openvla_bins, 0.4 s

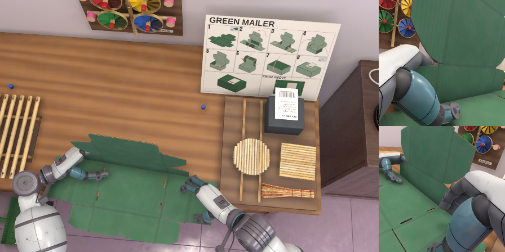R 8 243 1199, -49 24 84, -39 -92 4, 72, tips 22 12 153, 30 104 154, 6 104 154. L -284 129 1289, 84 19 50, -33 92 21, 39, tips 37 -31 151, 30 -90 154, 6 -92 154. Base. Camera 2100, 0 -32 -95

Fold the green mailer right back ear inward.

151 105 132 95 100 196 155 128 128 128 128 128 128 128 128 128 128 128 128 128 128 128 110 128 129 128 128 127 128 128 128 128 128 128 128
